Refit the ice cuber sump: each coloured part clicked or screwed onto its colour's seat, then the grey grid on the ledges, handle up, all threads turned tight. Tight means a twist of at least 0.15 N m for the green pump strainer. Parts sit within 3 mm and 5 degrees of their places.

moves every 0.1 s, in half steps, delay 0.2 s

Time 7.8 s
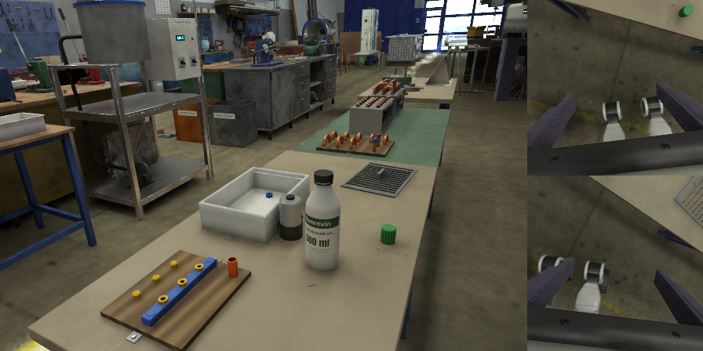C522 R619540413500600500510500600128e663483473 L590536345500600500509500600128e619481276

hold
B503500497
B512500489
B524500478
L496502502 B536499468
B546498459
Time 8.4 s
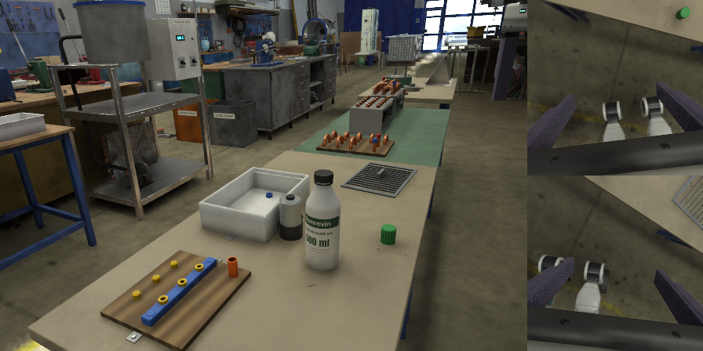C522 R617540415500600500512500599128e663483473 L587536347500600500512500599128e616481278

R499502503 L499502503 B553497451
B559497445
R501500502 B563497442
B564497441
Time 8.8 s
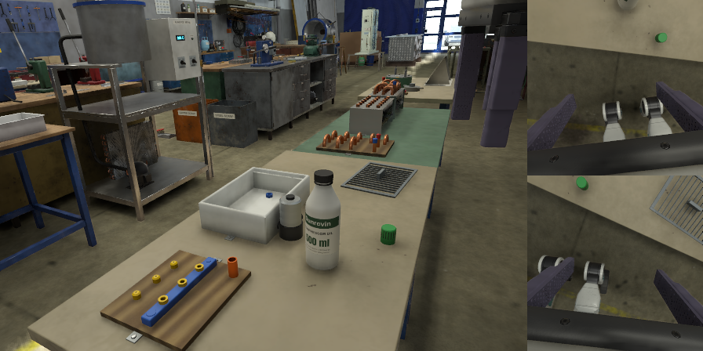C522 R604540433500600500527500596128e659484484 L564536371500600500527500596128e580481298

B563497442
B560497444
B555497449
B548497456
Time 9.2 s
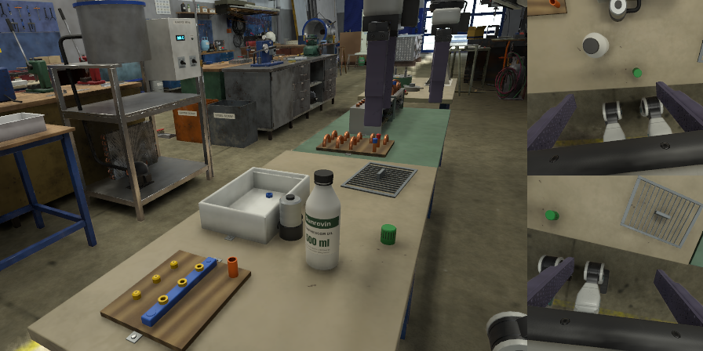C522 R594540455500600500544500590128e656483495 L543537401500600500544500590128e546481327

B539498465
B528499474
L501498497 B516500485
R501498497
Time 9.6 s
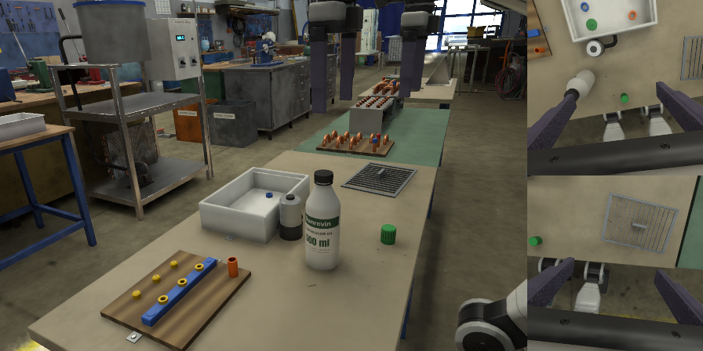C522 R589540470500600500553500585128e656484502 L533537421500600500553500585128e530481345

hold
R499500498
hold
hold
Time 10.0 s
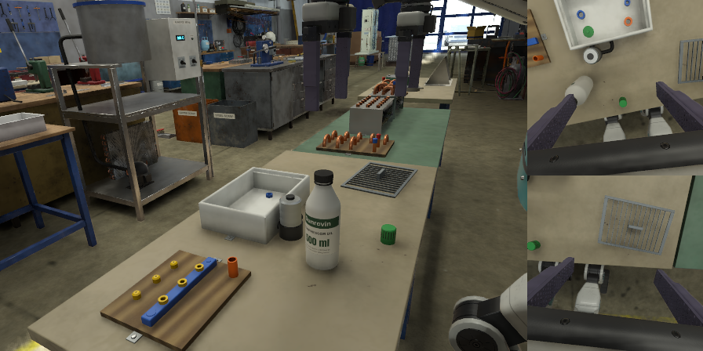C522 R589540471500600500554500584128e655483504 L532536424500600500554500584128e526481350

hold
L507512496500484500460
L516528491500464500460
L521540489500450500460
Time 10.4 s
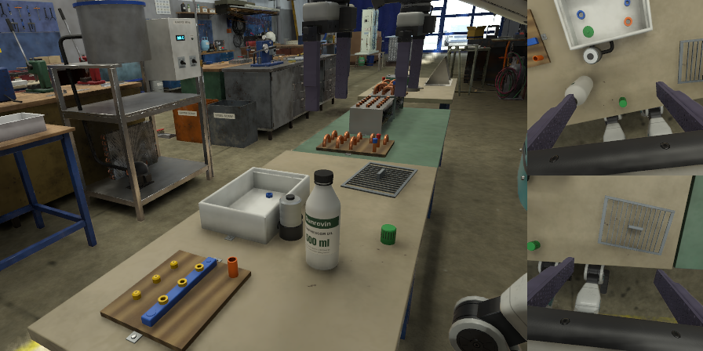C522 R588540471500600500554500584128e655483504 L532537424500600500550500586128e525481350

L526546486500440500500
L528550485500436500460
L527550483500434500465
L528550485500434500500e497502490
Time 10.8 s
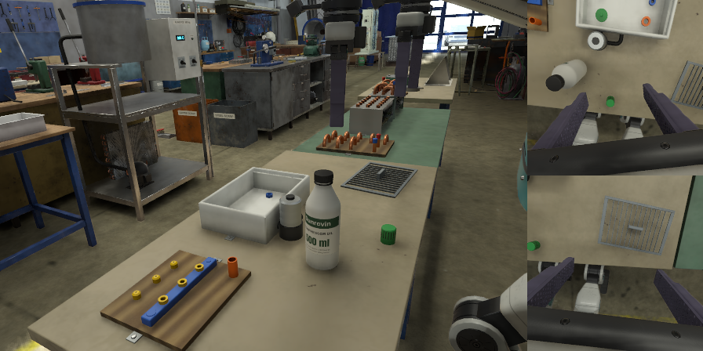C522 R588540471500600500554500584128e655483504 L537546421500600500516500599088e524482348

L528550485502434499500e498500492
L528550485501434497500
L528550485499434498500
L528550485500434500500
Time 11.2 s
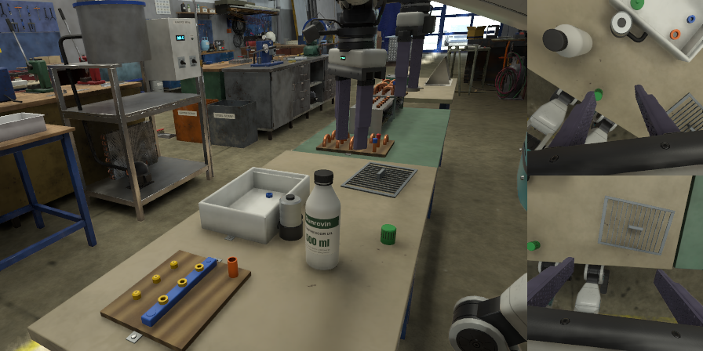C522 R588540471500600500554500584128e655483504 L543557418499600500466500594053e523483346

L528548485500434500500
L527550483500434500500
L528550485500434500500e500502504
L528550485502434499500
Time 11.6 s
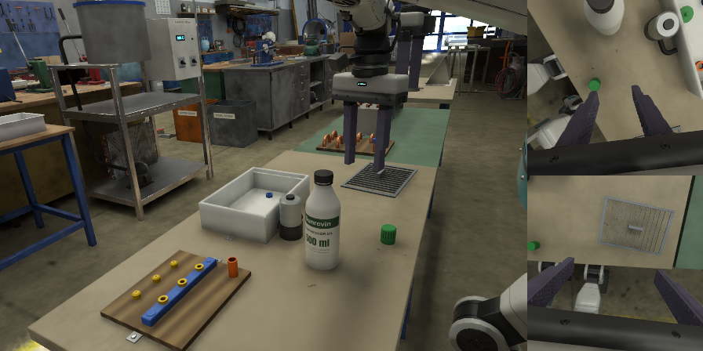C522 R588540471500600500554500584128e655483504 L549568414500600500425500566053e523485346

L528548485502434499500
L528550485500434500500
L528550485500434500500
L526546486500440500500
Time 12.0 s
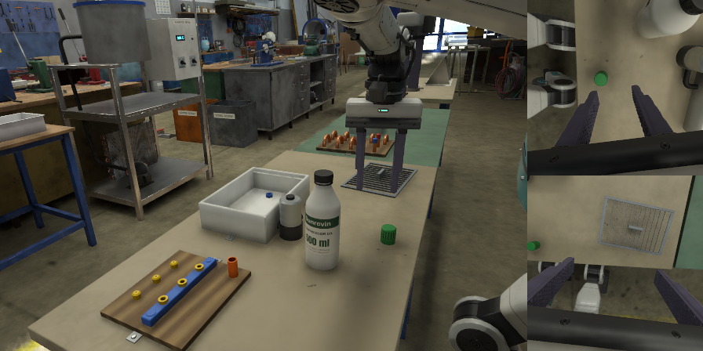C522 R588540471500600500554500584128e655484504 L556579411500600500403500522053e523487347

L523542488500448500500
L516542491500464500500e502512517
L507538496502480499500
L502522499
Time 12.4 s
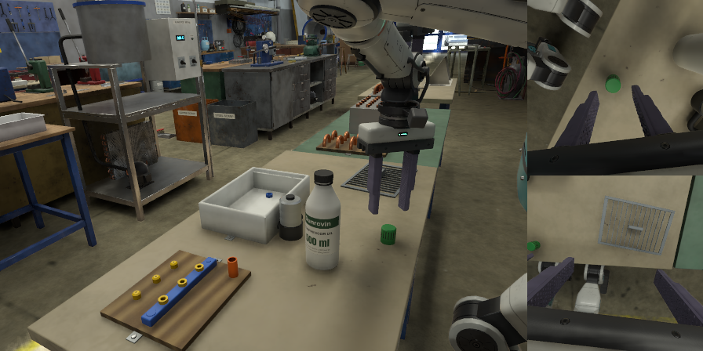C522 R588540471500600500554500584128e655483504 L561589408500600500402500480053e523490351

hold
L500500500
hold
L500502500
L499514498
L499528498
